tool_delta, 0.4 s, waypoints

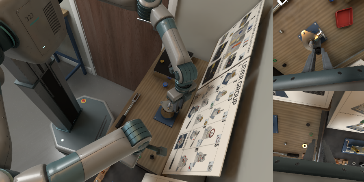R -2 737 176, 0 100 0, -48 0 -88, 24. L 206 784 428, 6 100 -4, 84 -3 55, 21. Base. Camera 903, 0 83 56, 100 0 0

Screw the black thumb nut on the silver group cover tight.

R500500500 L499500499499500494515 B500500500
